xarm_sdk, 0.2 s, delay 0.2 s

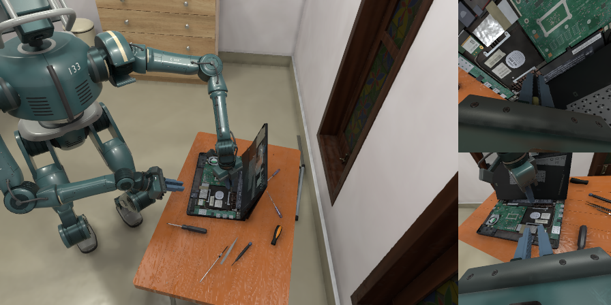R 377 239 131, 30 83 -47, 94 -35 -1, 14. L 439 430 67, 9 9 -99, 3 99 10, 9. Base. Camera 1046 -103 1069, -54 46 -71, 61 79 5
right.set_servo_cartesian([376.8, 238.7, 130.9, -178.7, -61.7, 68.6])
right.set_gripper_position(105)
left.set_servo_cartesian([438.6, 429.8, 66.6, 174.4, 4.8, 177.8])
left.set_gripper_position(69)
base.move(0.0, 0.0, 0.0)

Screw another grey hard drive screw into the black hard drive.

right.set_servo_cartesian([376.7, 239.0, 130.3, -178.7, -61.6, 68.6])
left.set_servo_cartesian([438.2, 428.1, 64.5, 172.9, -2.1, 122.8])
left.set_gripper_position(0)
base.move(-0.1, 0.0, 0.0)
